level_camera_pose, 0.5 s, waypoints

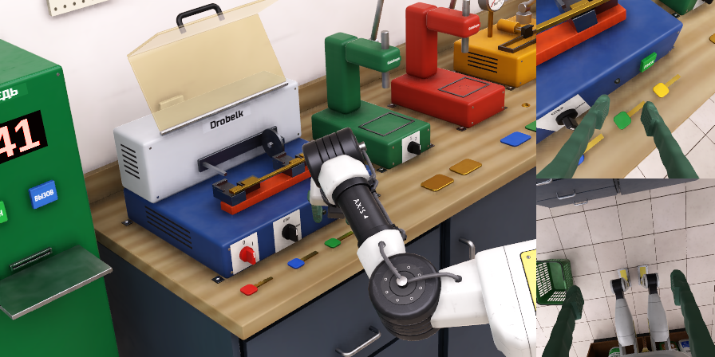R 518 766 1436, -1 100 0, 76 0 65, 124. L 61 891 1524, -3 73 68, 99 11 -7, 47. Camera 962, -4 47 88, 100 8 0
R630691609499600500576500565124 L515723631497573568599511493047

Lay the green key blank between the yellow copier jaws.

L513737633505581559600500491047
